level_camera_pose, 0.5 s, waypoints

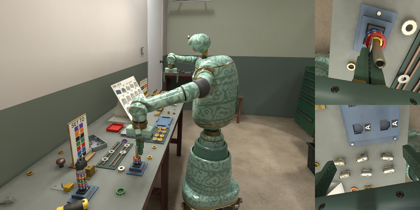R 126 360 1897, -1 100 0, 99 1 -14, 110. L -76 478 813, -1 100 0, -97 -1 22, 1. Base. Camera 558, 0 30 95, 100 0 0
R531590724499600500599501486110 L481619453499600500403499522001 B500500500

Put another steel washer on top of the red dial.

L481613459499600499405499531000
